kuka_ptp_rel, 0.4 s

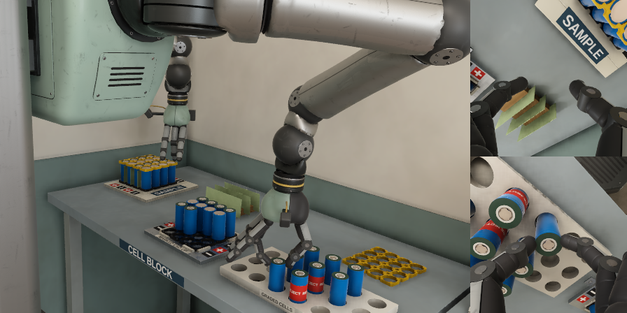R joints 88 45 -124 124 -59 -18 33, 358 -207 82, -3 3 -100, -64 76 4, 25, tips 0 -22 144, 23 95 136, 0 20 146, -23 93 137. L joints 92 46 -111 81 -71 4 -14, 580 345 153, 0 0 -100, 77 64 0, 46, tips 0 33 144, 23 -103 129, 0 -31 146, -23 -102 129. Torso joints 892. Base. Camera -371 -715 511, 73 64 -25, 67 -74 5

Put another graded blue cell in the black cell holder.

R: PTP_REL {A1 7.75, A2 2.32, A3 4.63, A4 7.34, A5 -7.72, A6 6.77, A7 6.51}
R: GRIP(9.8)
R: SET_thumb({thumb_x 0.0, thumb_y -1.0, thumb_z 0.5})
R: SET_index({index_x 0.0, index_y -2.7, index_z 1.3})
R: SET_ring({ring_x 0.0, ring_y -2.7, ring_z 1.8})
L: GRIP(46.5)
